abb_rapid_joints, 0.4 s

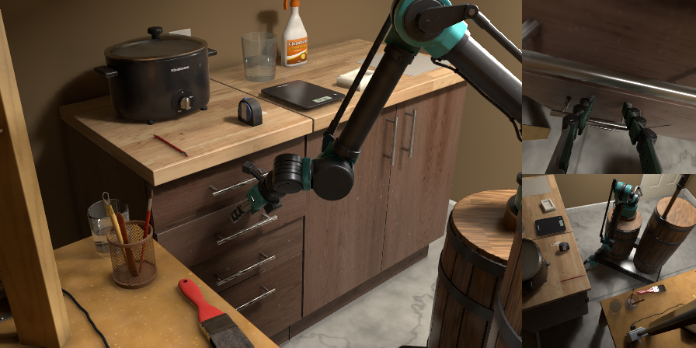R joints -92 51 156 -35 62 56, 319 694 676, 49 49 -72, 71 -71 0, 53. Camera -970 494 1441, 89 11 -45, 11 -99 -2
MoveAbsJ [-91.6,50.9,155.6,-35.1,61.7,55.7], vmax, fine, tool0;
g_MoveTo 53.1;

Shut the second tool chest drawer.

MoveAbsJ [-91.0,51.3,154.9,-34.9,61.2,55.2], vmax, fine, tool0;
